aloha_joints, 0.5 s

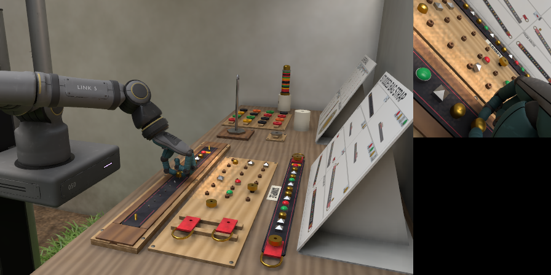R joints 80 73 93 134 -109 60 65, 451 5 800, 0 0 -100, 100 2 0, 5, tips 14 25 91, 15 49 92, 6 37 55. Torso joints 433. Base. Camera 778 -741 1140, -32 91 -28, 94 33 1
[1.393, 1.277, 1.622, 2.347, -1.906, 1.055, 1.128, 0.06, 0.014, 0.025, 0.091, 0.015, 0.049, 0.092, 0.006, 0.037, 0.055, 0.433, 0.000, 0.000, 0.000]

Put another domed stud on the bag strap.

[1.389, 1.281, 1.603, 2.349, -1.927, 1.047, 1.139, 0.00, 0.014, 0.028, 0.090, 0.016, 0.046, 0.090, 0.005, 0.037, 0.056, 0.433, 0.000, 0.000, 0.000]
